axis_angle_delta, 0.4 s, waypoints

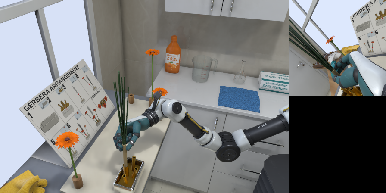R 722 -17 175, 11 97 -23, 99 -10 3, 7, tips 15 36 124, 23 58 126, 5 58 126, -10 43 56, -22 42 51. Base. Camera 623 532 759, 5 -82 -57, -100 -5 0

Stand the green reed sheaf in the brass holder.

position: 0.0 0.0 -1.2; rotation: 0.22 0.98 -0.02 0.7; gripper: 0.0; thumb: 0.2 1.7 -0.5; index: -0.1 -0.8 -0.3; middle: 0.1 -0.7 -0.3; ring: 0.0 0.0 0.0; little: 0.1 -0.1 0.1
base: 0.0 0.0 0.0
